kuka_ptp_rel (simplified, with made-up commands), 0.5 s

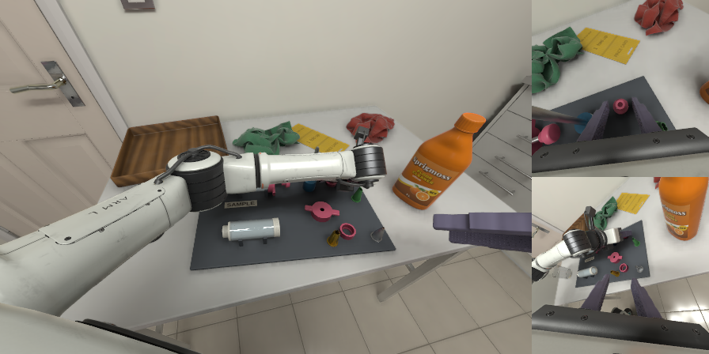R joints -29 82 41 130 -69 62 34, 388 -237 1065, 36 61 -71, 12 -78 -61, 50. L joints 73 -8 -85 63 -146 80 79, 622 -78 910, 61 6 -79, 10 -99 0, 53. Torso joints 389. Base. Head 14 45. Camera 149 20 1360, 68 17 -71, 24 -97 0

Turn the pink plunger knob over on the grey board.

L: PTP_REL {A1 -0.01, A2 -0.09, A3 -0.02, A4 -0.27, A5 0.04, A6 -0.13, A7 -0.12}
L: GRIP(13.7)
